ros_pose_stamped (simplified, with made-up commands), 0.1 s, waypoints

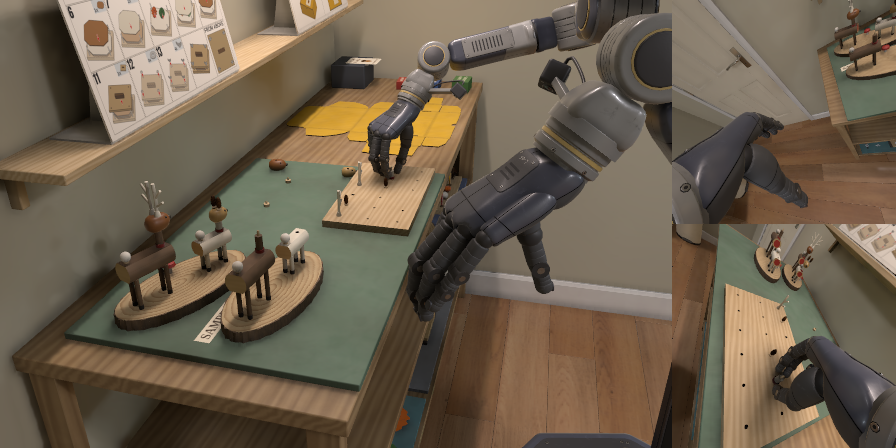R 434 -368 45, 6 5 -100, 76 65 8, 17, tips 15 31 124, 24 64 126, 7 63 125, -10 40 66, -21 39 59. L 374 379 234, 0 0 -100, -99 -17 0, 96, tips 15 12 123, 21 -106 124, 4 -106 125, -13 -107 122, -28 -104 102. Base. Camera 475 897 565, 5 -89 -45, -100 -4 -3
right_pose: {position: {x: 0.4335, y: -0.3685, z: 0.0452}, orientation: {x: 0.418, y: 0.908, z: 0.035, w: 0.016}}
right_gripper: {position: 0.0175}
right_thumb: {thumb_x: 0.0148, thumb_y: 0.0308, thumb_z: 0.1241}
right_index: {index_x: 0.0239, index_y: 0.0635, index_z: 0.1257}
right_middle: {middle_x: 0.0067, middle_y: 0.0630, middle_z: 0.1253}
right_ring: {ring_x: -0.0098, ring_y: 0.0400, ring_z: 0.0657}
right_little: {little_x: -0.0212, little_y: 0.0391, little_z: 0.0594}
left_pose: {position: {x: 0.3739, y: 0.3794, z: 0.2338}, orientation: {x: 0.764, y: -0.645, z: 0.000, w: 0.002}}
left_gripper: {position: 0.0960}
left_thumb: {thumb_x: 0.0151, thumb_y: 0.0120, thumb_z: 0.1231}
left_index: {index_x: 0.0211, index_y: -0.1057, index_z: 0.1242}
left_middle: {middle_x: 0.0040, middle_y: -0.1062, middle_z: 0.1253}
left_ring: {ring_x: -0.0125, ring_y: -0.1069, ring_z: 0.1216}
left_little: {little_x: -0.0281, little_y: -0.1044, little_z: 0.1022}
base: {forward: 0.0000, left: 0.0000, turn_left: 0.000}

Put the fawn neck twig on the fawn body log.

right_pose: {position: {x: 0.4335, y: -0.3684, z: 0.0455}, orientation: {x: 0.418, y: 0.907, z: 0.038, w: 0.016}}
right_gripper: {position: 0.0119}
right_thumb: {thumb_x: 0.0148, thumb_y: 0.0347, thumb_z: 0.1241}
right_index: {index_x: 0.0239, index_y: 0.0575, index_z: 0.1257}
right_middle: {middle_x: 0.0067, middle_y: 0.0580, middle_z: 0.1253}
right_ring: {ring_x: -0.0099, ring_y: 0.0399, ring_z: 0.0657}
right_little: {little_x: -0.0219, little_y: 0.0400, little_z: 0.0580}
left_pose: {position: {x: 0.3739, y: 0.3800, z: 0.2336}, orientation: {x: 0.764, y: -0.645, z: 0.000, w: 0.002}}
base: {forward: 0.0002, left: 0.0000, turn_left: 0.000}
